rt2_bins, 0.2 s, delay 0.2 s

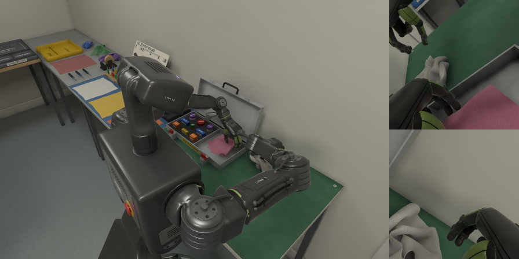R 623 44 99, 26 0 -96, 96 3 26, 35, tips 15 22 125, 24 72 125, 7 72 125, -10 40 66, -21 39 59. L 572 261 38, 1 -2 -100, -16 99 -2, 41, tips 15 -19 124, 24 -75 126, 6 -75 125, -10 -40 66, -21 -39 59. Base. Camera -142 -480 937, 43 66 -62, 83 -56 -2

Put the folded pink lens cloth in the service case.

0 128 128 128 128 128 128 161 128 128 128 128 128 128 128 128 128 128 128 128 128 128 128 127 128 132 127 127 128 147 128 128 128 128 128 128 128 128 128 128 128 128 128 128 128 128 128 128
